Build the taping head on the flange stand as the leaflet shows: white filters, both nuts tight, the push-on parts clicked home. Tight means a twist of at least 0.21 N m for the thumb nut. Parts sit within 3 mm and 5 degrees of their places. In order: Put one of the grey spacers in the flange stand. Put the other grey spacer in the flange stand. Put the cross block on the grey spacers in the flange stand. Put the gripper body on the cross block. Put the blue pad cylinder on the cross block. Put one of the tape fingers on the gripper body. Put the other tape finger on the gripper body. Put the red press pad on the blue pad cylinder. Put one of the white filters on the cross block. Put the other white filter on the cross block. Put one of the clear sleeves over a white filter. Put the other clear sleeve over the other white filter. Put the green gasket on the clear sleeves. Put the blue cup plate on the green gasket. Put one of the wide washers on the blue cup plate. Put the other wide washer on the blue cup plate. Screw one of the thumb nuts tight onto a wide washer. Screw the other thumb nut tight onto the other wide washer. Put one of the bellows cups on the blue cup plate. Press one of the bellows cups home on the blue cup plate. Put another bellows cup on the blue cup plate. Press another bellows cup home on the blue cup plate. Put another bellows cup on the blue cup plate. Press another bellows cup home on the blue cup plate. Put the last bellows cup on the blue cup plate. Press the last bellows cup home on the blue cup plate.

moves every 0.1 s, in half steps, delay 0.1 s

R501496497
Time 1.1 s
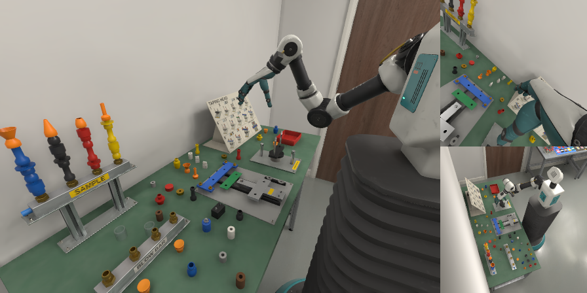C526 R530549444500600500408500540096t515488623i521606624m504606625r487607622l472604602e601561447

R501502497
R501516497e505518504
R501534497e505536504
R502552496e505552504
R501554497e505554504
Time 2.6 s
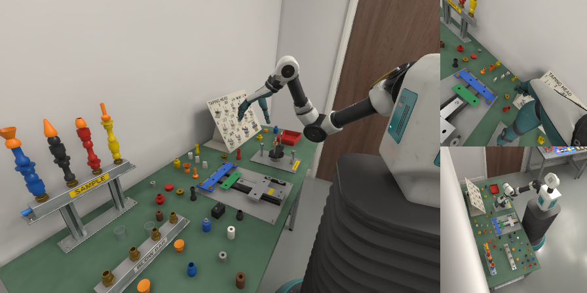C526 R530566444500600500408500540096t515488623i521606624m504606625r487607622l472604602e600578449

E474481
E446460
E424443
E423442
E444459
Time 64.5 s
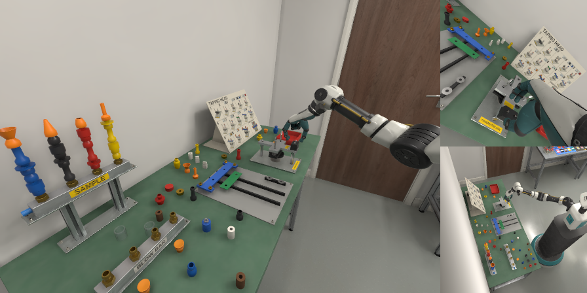C526 R575591449502600500414501551044t515518624i524576625m506576626r490540561l479539555e630564368

R419512416500488500500r500500502l500500502
R418512418500488500500l501500502
R418512418499486502500r500500502
R418512418499486502500r500500502l500500502
R419512416500486500500r500500502
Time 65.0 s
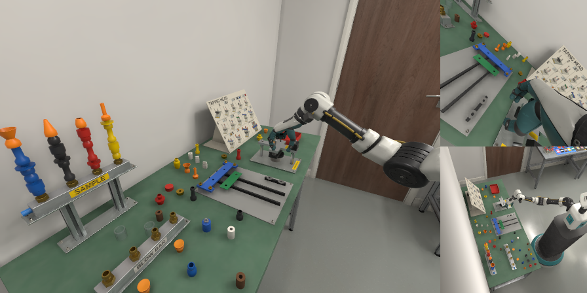C526 R554594429501600501409501541043t515518624i523575625m506576626r490540564l479539558e621574360

R418512418500486500500r500500502
R417512419500486500500
R420512419500488500500
R418512418500488500500
R420510419500486500500
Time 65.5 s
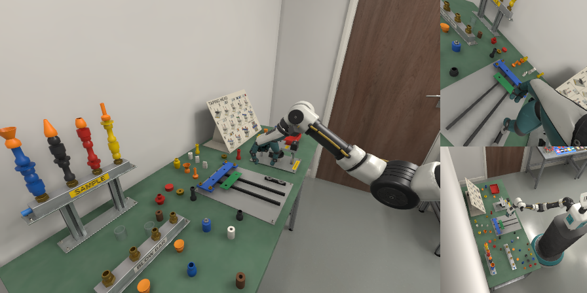C526 R534599409501600501405501530043t515518624i523575625m506576626r490540566l478539559e604581348

R418512418500486500500
R418512418500486500500
R418512418499488502500
R419510420501488503500
R418514418500486500500
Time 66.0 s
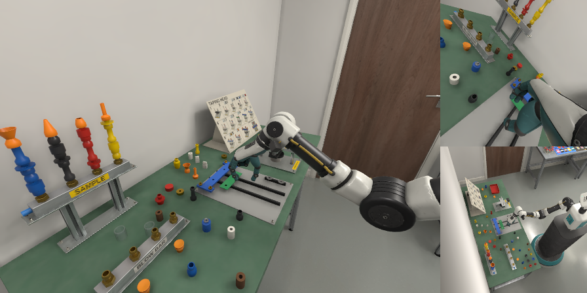C526 R513602389501600500402501519043t515518624i523575625m506576626r490540566l478539559e588581333

R418512418500486500500
R418512418500486500500
R423510422502488501500
R426510424502488501500
R437508433501490503500
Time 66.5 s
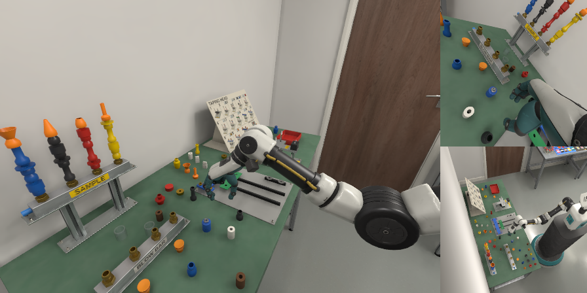C526 R493606370501600501400501508043t515518624i523575625m506576626r490540566l478539559e575575321

R448506446499492502500
R470502468
R489498487500498500500
R500498496
hold
